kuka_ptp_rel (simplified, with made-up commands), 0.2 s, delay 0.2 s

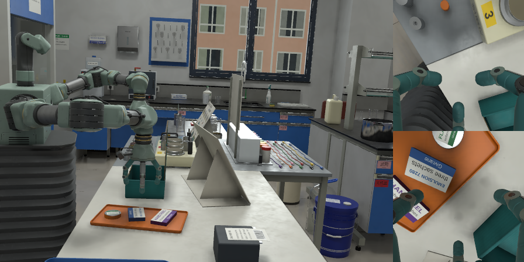R joints 103 57 -107 112 -115 98 120, 452 -304 947, 0 1 -100, 11 99 1, 110, tips 0 -63 147, 55 32 147, -54 31 147. L joints 114 47 -107 99 -108 106 11, 500 270 1038, 0 0 -100, 100 -8 0, 52, tips 0 34 135, 29 -17 135, -29 -17 135. Torso joints 355. Base. Camera 278 -1675 1389, 25 95 -17, 97 -25 5

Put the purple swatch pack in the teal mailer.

R: PTP_REL {A1 -1.22, A2 1.32, A3 -0.11, A4 -8.75, A5 0.72, A6 -0.34, A7 -1.97}
R: GRIP(98.8)
R: SET_thumb({thumb_x 0.0, thumb_y -2.7, thumb_z 0.0})
R: SET_index({index_x -2.1, index_y -1.1, index_z 0.0})
R: SET_middle({middle_x 1.1, middle_y -0.8, middle_z 0.0})
L: GRIP(51.6)
